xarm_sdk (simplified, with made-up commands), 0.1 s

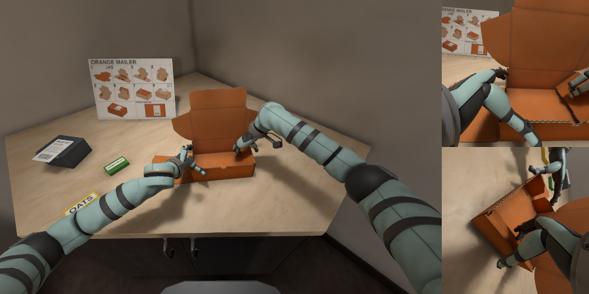R 569 -102 61, 28 -24 -93, -5 96 -26, 61, tips 13 2 106, 18 83 106, 4 67 105. L 519 77 69, 33 -68 -65, -90 -43 -2, 81, tips 13 31 89, 18 -110 90, 3 -111 91. Base. Head 0 41. Camera 101 0 543, 72 0 -70, 0 -100 0
right.set_servo_cartesian([569.3, -102.2, 60.8, -164.4, 15.1, -172.9])
right.set_gripper_position(643)
right.move_thumb(13.0, 1.6, 106.2)
right.move_index(17.7, 83.0, 106.2)
right.move_middle(3.8, 67.3, 105.4)
left.set_servo_cartesian([518.7, 76.8, 68.7, -178.5, -49.3, -65.8])
left.set_gripper_position(850)
left.move_thumb(13.1, 31.2, 88.8)
left.move_index(18.1, -110.4, 89.6)
left.move_middle(3.5, -111.0, 91.0)
base.move(0.0, 0.0, 0.0)
head.move(0.0, 41.1)

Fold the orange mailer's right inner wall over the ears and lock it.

right.set_servo_cartesian([573.3, -105.5, 54.7, -169.3, 19.1, -172.5])
right.set_gripper_position(625)
right.move_thumb(12.9, 2.5, 106.3)
right.move_index(17.8, 82.8, 106.4)
right.move_middle(3.9, 66.0, 105.3)
left.set_servo_cartesian([520.8, 76.6, 60.7, -182.3, -49.1, -63.1])
left.move_thumb(12.3, 31.1, 88.8)
left.move_index(7.1, -102.2, 93.6)
left.move_middle(3.5, -110.0, 90.0)
